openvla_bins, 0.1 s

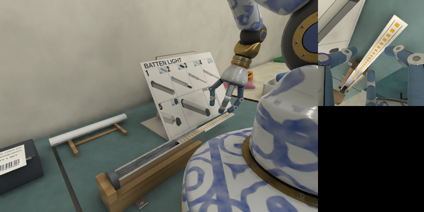R 225 3 607, -28 91 31, 62 42 -67, 58, tips 0 -37 146, 32 18 147, -32 19 147. Base. Camera 351, -5 -92 -38

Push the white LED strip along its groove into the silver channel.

138 121 137 126 122 142 103 128 128 128 128 128 128 128 128 128 128 128 128
